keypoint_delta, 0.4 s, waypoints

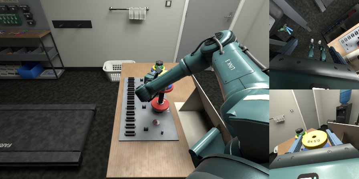R 159 372 594, 58 6 81, 81 0 -58, 79. L -451 161 225, 0 100 0, 81 0 59, 110. Base. Head -36 39. Camera 657, 0 63 78, 100 0 0

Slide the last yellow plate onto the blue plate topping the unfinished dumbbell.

R500510499509498495492498506 L500500500 B500500500 E498500
